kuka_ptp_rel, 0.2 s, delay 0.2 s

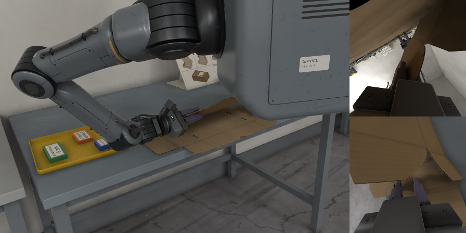R joints 86 26 -121 61 -41 51 27, 558 -130 801, -26 61 -75, 92 39 1, 31. L joints 64 61 -125 109 41 22 -162, 434 129 864, 46 -89 -1, 68 34 66, 13. Torso joints 356. Base. Camera -559 322 1264, 92 -11 -37, -14 -99 -6

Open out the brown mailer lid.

R: PTP_REL {A1 -0.01, A2 -0.22, A3 -0.09, A4 -0.40, A5 0.03, A6 0.21, A7 -0.05}
R: GRIP(30.4)
L: PTP_REL {A1 3.54, A2 1.67, A3 3.91, A4 -2.07, A5 -5.33, A6 2.42, A7 15.80}
L: GRIP(0.0)
